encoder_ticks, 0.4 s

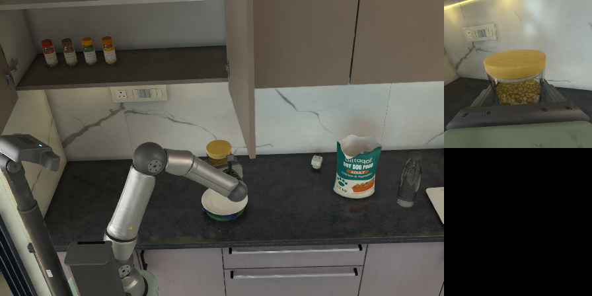R joints 51 23 -13 115 -85 -80 43, 463 -334 251, 94 29 -15, 29 -96 0, 92. Torso joints 424. Camera -1010 -435 1452, 79 5 -61, 2 -100 -5
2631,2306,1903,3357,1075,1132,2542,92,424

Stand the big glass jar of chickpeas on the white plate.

2640,2401,1912,3363,1108,1112,2442,82,424
